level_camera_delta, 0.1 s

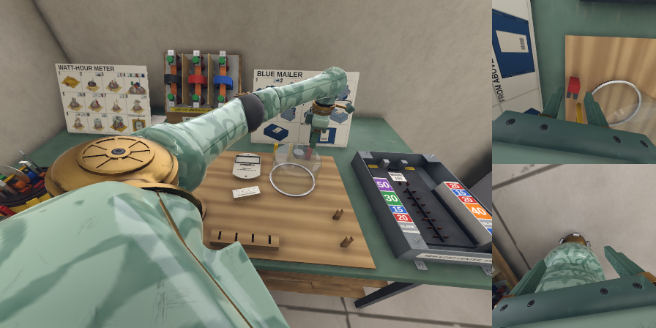R 216 930 -246, -1 100 0, -13 0 -99, 110. L 248 413 551, 1 100 0, -27 0 -96, 40. Base. Head 58 44. Camera 1370, 0 69 72, 100 0 0

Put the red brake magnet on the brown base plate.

R500500500 L499503500 B500500500
